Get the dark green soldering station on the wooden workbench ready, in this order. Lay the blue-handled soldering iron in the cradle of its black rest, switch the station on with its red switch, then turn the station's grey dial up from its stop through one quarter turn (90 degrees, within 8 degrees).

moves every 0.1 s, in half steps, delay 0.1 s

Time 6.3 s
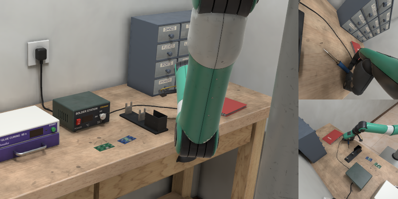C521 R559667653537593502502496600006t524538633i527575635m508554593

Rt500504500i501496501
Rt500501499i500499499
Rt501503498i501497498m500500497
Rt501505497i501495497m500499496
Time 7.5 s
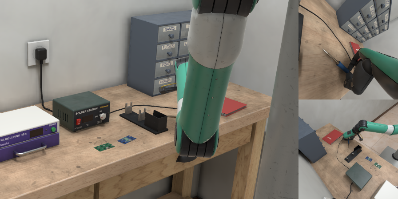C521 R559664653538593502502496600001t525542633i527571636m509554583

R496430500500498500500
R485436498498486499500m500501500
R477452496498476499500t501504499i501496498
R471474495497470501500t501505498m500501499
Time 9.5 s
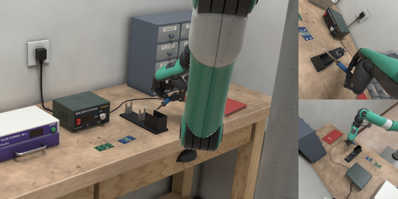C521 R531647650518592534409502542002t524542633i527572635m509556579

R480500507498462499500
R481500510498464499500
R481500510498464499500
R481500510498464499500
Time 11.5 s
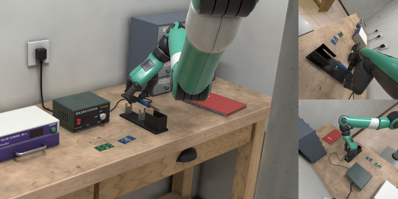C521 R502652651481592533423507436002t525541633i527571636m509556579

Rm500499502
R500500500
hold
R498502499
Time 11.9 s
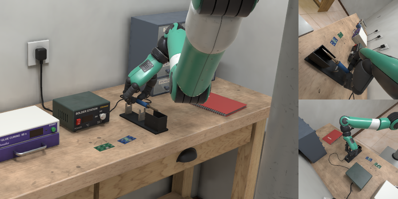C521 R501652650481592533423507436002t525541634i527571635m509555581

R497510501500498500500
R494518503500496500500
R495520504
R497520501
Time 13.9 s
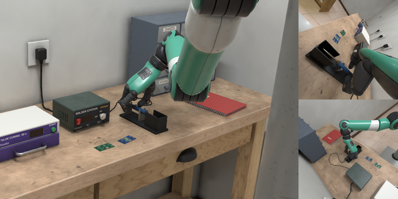C521 R500658651480592533424507435017t524531634i526584636m509554587

R500492500m500500504
R500484500
R498474499
R499464497
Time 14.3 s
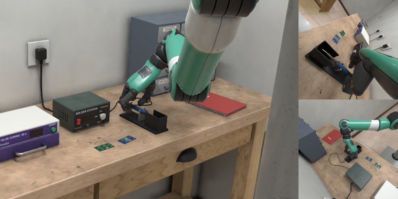C521 R500657651480592533424507435018t524531633i526585636m509554592

R498458487
R496454479
R492458474
R493466473
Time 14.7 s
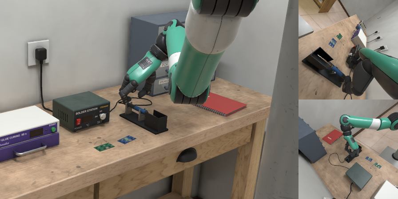C521 R500647648480592533424507435018t524531633i526585636m508554593

R496480484
hold
hold
hold
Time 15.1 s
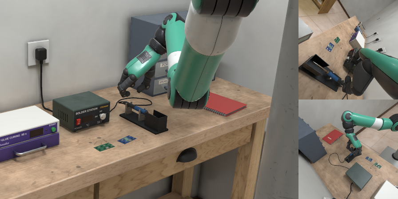C521 R499643645480592533424507435018t524531633i526585636m508554593

R501500498
Rt500497504i498505506
Rt500486515i496518516
Rt500471520i496534517
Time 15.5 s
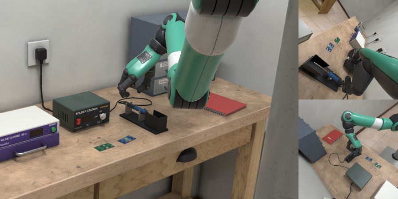C521 R499643645480592533424507435022t524529636i525589640m508554593

Rt501464513i498532509
Rt499470503i500523500
Rt497484499
Rt497493499
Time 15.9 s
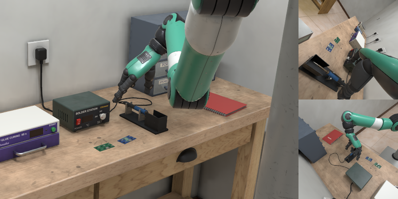C521 R499643645480592533424507435081t524490653i521627653m508554593

hold
hold
R506490501497514505500t500507501i500490502
R512482500493532512500t500513501i500484502
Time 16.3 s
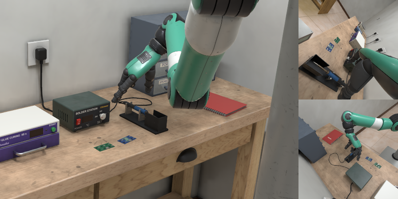C521 R499643645480592533424506436085t522487652i522629653m508554593

R508486498489552519500t500516501i500483501
R503496499485572526500t500513500i500487500
R500500500482586531500t500513500i500488500
R500500500480596535500t500514500i500487500
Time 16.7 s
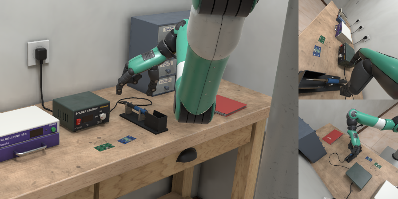C521 R500640645481593532404488476056t522505653i522608654m509554593

R501502498481600537500t500513500i500488500
R501502498482598536500t499511500i500488500
R498500499483592534500t500509500i501489500
R498498499486588531500t500509500i501495500
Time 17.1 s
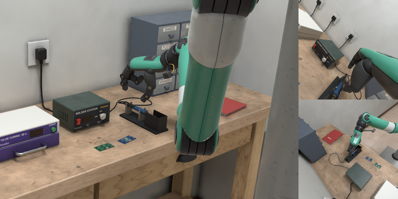C521 R500641645480593531420467549033t521520653i522592655m509554593

R501498498488580528500t500508500i500496500
R498500499489570523500t500501500i500496500m500500499
R491500488492556521500t500499500i500498500m500500501
R484500468499542518500t500501500m500500501
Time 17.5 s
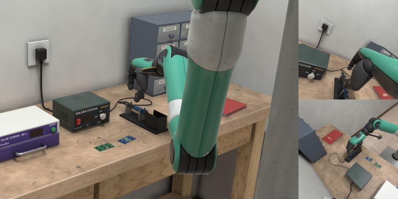C521 R500640644479592532467463587023t521527653i522586655m509554592

R479502453503534515500t500506499i500496499m500500499
R475504448503532515500t500503500i499500500m500501500
R475504448502532517500t500502500i500498500
R474504450502532517500t500499500i500502500m500500501
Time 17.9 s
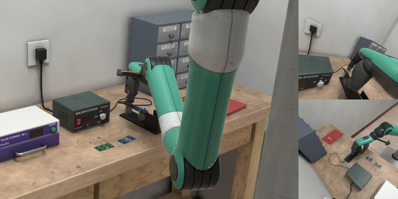C521 R495641634477589538496460592019t521530653i523585654m509555592

R474502450503532518500i500501500
R474502450502532517500
R474504450502532517500
R472508453501532519500
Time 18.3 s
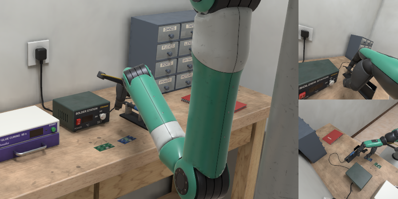C521 R489641624475585546524460588020t521529653i523586654m509554593

R470510457501532519500
R467516462500532521500
R464522470500530521500
R461526475500530521500
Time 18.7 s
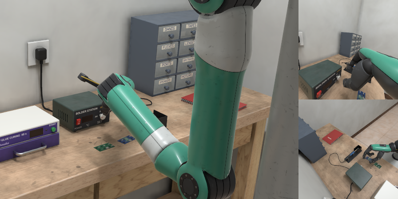C521 R483643615475581553551464578020t521529653i523586654m509554593

R459530479499530522500
R459532483499528522500
R465530489498524520500
R473524491498518515500
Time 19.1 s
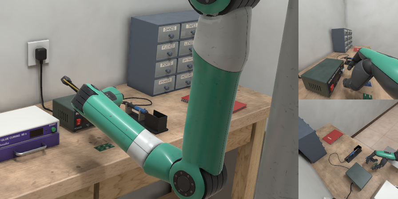C521 R474650610474576560572474565020t521529653i523586654m509554593

R483514493499512509500
R490506497
R496502500499502502500
hold
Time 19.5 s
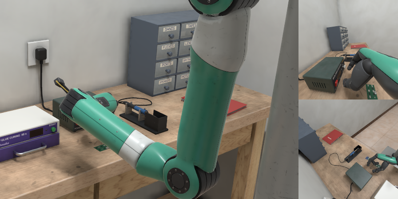C521 R471652609474574562578478559020t521529653i523586654m509554593

hold
R499502502
R492504507498500499500
R486506513
R485502514
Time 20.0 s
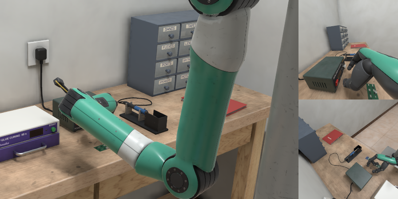C521 R470653610474575561578479559020t521529653i523586654m509554593

R488498514
R490494510
R492490509
R493490508
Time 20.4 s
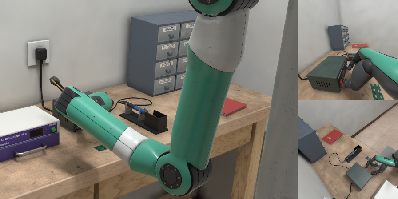C521 R467653613474575561578479559020t521529653i523586654m509554593

R494490506
R495492504t503501501
hold
Rt504501501
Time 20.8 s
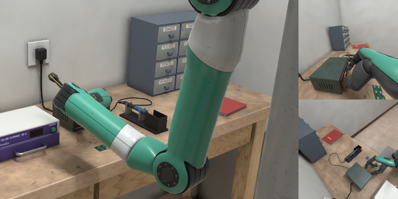C521 R466651614474575561578479559020t519529653i523586654m509554593

hold
R500500500t505500500
R510500490t506500500
R522500483503500499500t504501500i500501500
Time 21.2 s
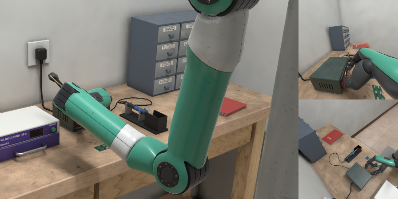C521 R466651614474575561578479559020t519530653i523586654m509554593

R530506488508498491500t500501500i500499500
R530512501516496481500t498501500
R528516512521494475500
R527518518522492474500
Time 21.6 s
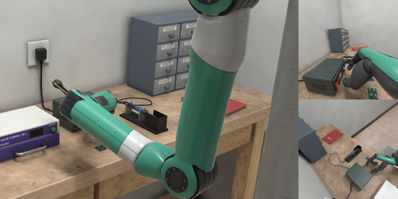C521 R472652612478573565575470559019t523531653i523586655m509554593

R526518522523492472500
R525518524525494473500
R520518525523494476500
R514516527519494479500
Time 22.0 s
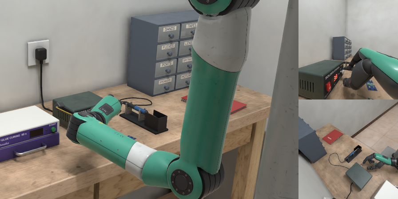C521 R478655617489564576563445555018t522531653i523585655m509554593

R497508529512496486500
R484504528506498494500t500503500i500498500
R482500522t499505500i500496500
R488500514t499505500
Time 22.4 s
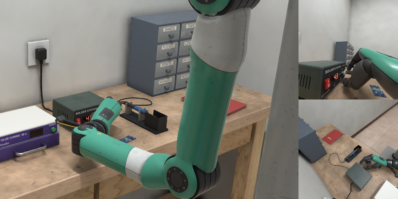C521 R478657624493557582554433551018t522532653i523585655m509554593

Rt500505500i501496500
R497500501500500500500t500505500i500496500
Rt500505500i500496500
Rt500505500i500496500
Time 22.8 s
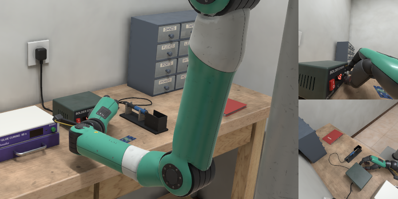C521 R476657625494557582554433551009t521538653i523580655m509554593

Rt500501499i500499499
Rt501505498i501495498m500500498
Rt501510497i502490497m500499496
Rt501511497i502489497
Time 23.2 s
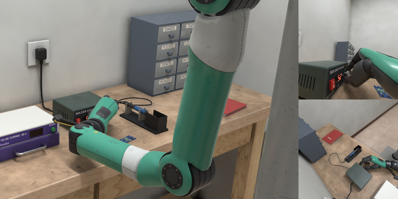C521 R476658625494557582554433551006t521540653i523579654m509554593

Rm500500496
Rm500500496
Rm500500496
Rm500500496
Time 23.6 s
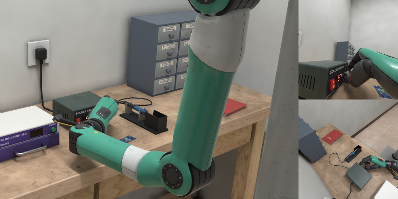C521 R476658625494557582554433551005t521541653i524578654m509554587

hold
R500498500494500506500m500500496
R502496501488500514500
R503496502481500521500m500501497
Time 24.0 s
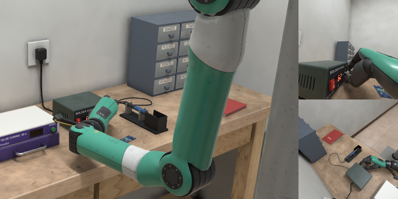C521 R476658625493558581555435552005t521541653i524578654m509554583

R505496503476500525500
R505496503475500527500
R505496503475500527500m500501498
R505496503473500526500
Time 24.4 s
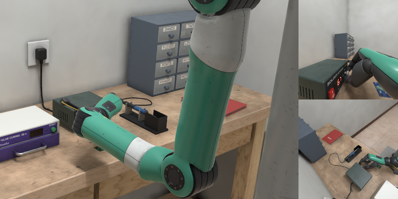C521 R477657626481569570565456561005t521541653i524578654m509555580

R505498503473500526500
R504498505475500527500
R504498505475500527500
R505498503473500526500
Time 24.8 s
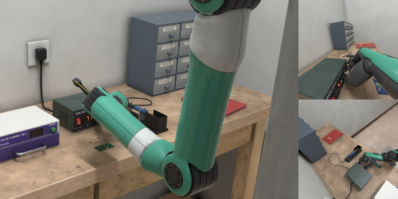C521 R477657626465575556572483568005t522541653i524578654m509556578

R505500503473500526500
R504500505475500527500
R505500503475500527500
R505502503473500526500
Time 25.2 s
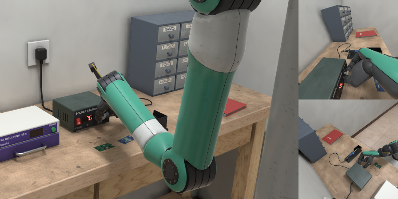C521 R477657626449576541572512568005t522541653i524578654m509556578

R504502505473500526500
R504502505473500526500
R505504503473500526500
R505504503475500527500
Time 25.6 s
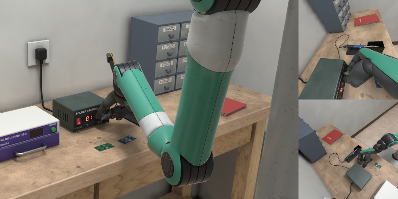C521 R477657626434570526567540563005t522541653i524578654m509556578

R504504505475500527500
R504504505473500526500
R505504503474500524500
R503504502480500518500
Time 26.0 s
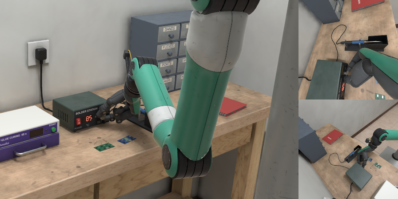C521 R478657627420558513556564553006t522541653i524578654m509556578

R502504501488500514500
R502502501493500508500
hold
R500502500
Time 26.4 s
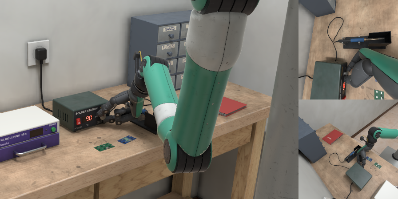C521 R478657627414550507547576545006t522541653i524578654m509556578

Rt502511497i501491498
Rt501508498i500493499
Rt500503499i500498499
Rt500499500i500501500
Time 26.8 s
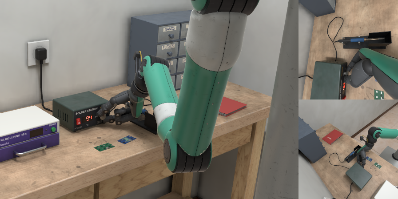C521 R478657627414550507547576545006t522541653i524578654m509556578

Rt500499500
Rt500499500i500502500
Rt500498500i500503500
Rt500493500i500506500m500499502
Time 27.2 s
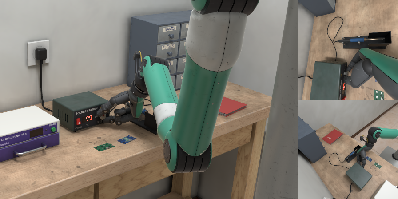C521 R478658627414550507548576545009t522538653i524579654m509556578

Rt500492500i499505500m500499507
Rt500495500i499502500m500501508
Ri499501500m500500507
R501498498t500499500i500501500m500500503
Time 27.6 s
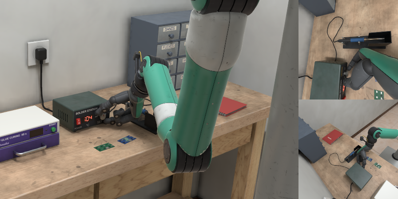C521 R478658627414550507548576545018t522531653i523585654m509555584

R507496492m500500503
R516494484i500501500m500500503
R524490475502500497500
R527484469505500491500m500500503
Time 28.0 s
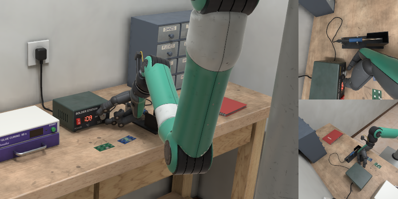C521 R480657625414550507548576545020t521530653i523586654m509555589

R526476467512498484500
R525470466518496478500
R524468467520496474500m500499501
R524466467519496472500
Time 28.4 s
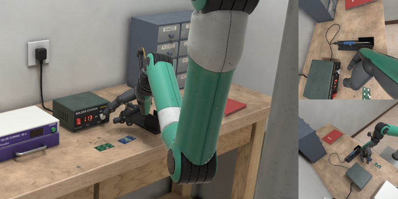C521 R486652618420559511555565552020t521530653i523586654m509555592

R521468468518496473500
R519470472518498478500t500496500i499504500
R515478479513498482500t500490500i499509500
R509484484510498487500t500486500i499514500
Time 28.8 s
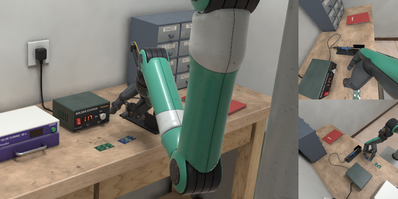C521 R492646611433571519565545561021t521529653i523587654m509554593

R505490491507498492500t500487500i499513500
Rt500491500
hold
hold
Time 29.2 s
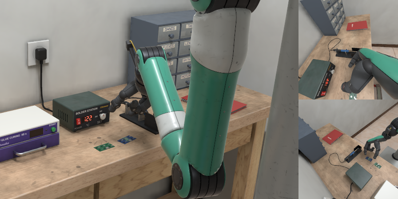C521 R493644609437575522567537564044t521514653i521602654m509554593

hold
hold
hold
hold
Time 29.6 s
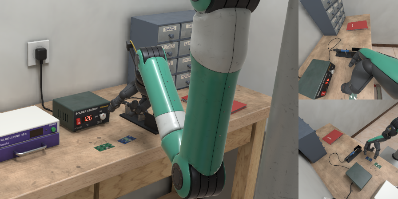C521 R493644609437575522567538564046t521512653i521603654m509554593

hold
hold
hold
hold
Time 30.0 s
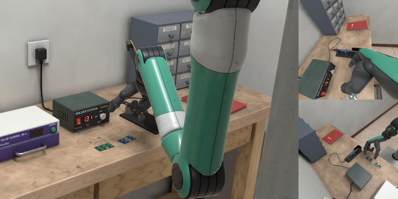C521 R493644609437575522567538564046t521512653i521603654m509554593

hold
hold
hold
hold
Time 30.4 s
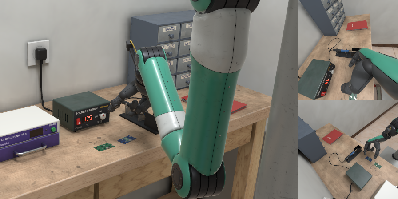C521 R493644609437575522567538564046t521512653i521603654m509554593

hold
hold
hold
hold
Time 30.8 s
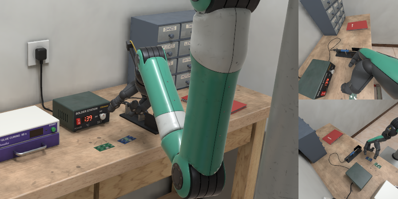C521 R493644609437575522567538564046t521512653i521603654m509554593

done
